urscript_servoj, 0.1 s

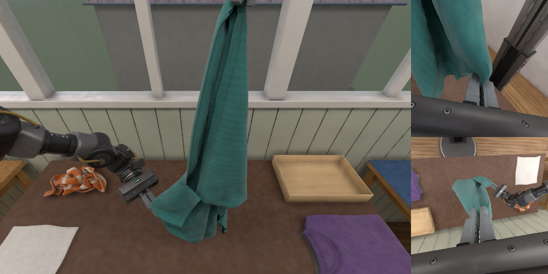R joints 164 5 -140 77 1 90 -152, 427 -48 812, -10 23 -97, -15 96 24, 4. L joints 93 29 -137 87 -12 67 -143, 428 142 292, -65 -64 -41, -71 71 1, 3. Torso joints 922. Base. Head 0 40. Camera 135 -1 827, 77 0 -64, 0 -100 0
servoj([2.8599, 0.0900, -2.4500, 1.3418, 0.0103, 1.5748, -2.6443]) # right
rq_move(245) # right
servoj([1.6247, 0.5067, -2.3892, 1.5129, -0.2049, 1.1723, -2.4948]) # left
rq_move(248) # left
set_torso([0.922])
set_base([0.000, 0.000, 0.0000])
set_head([-0.0017, 0.6993])

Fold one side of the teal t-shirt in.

servoj([2.8554, 0.1372, -2.4682, 1.3558, -0.0303, 1.5667, -2.5884]) # right
rq_move(255) # right
servoj([1.6969, 0.5682, -2.4030, 1.5629, -0.2301, 1.1459, -2.4742]) # left
rq_move(252) # left
set_base([0.000, 0.000, 0.0003])
set_head([-0.0016, 0.6980])
